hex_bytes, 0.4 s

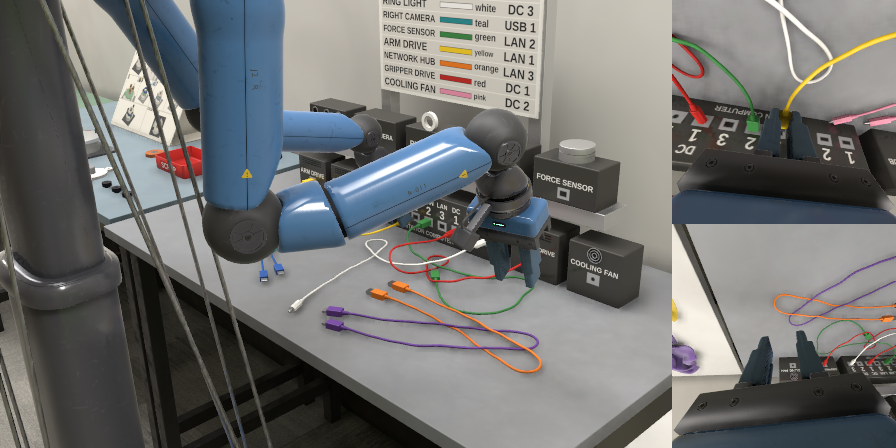R 228 478 971, 21 94 27, -80 1 60, 34. L 104 604 1507, 33 90 27, -65 0 76, 15. Base. Camera 654, -2 38 93, 100 5 0

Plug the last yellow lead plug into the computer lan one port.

800800800800800800A3D75D7EA8457F6819805FFF800800800
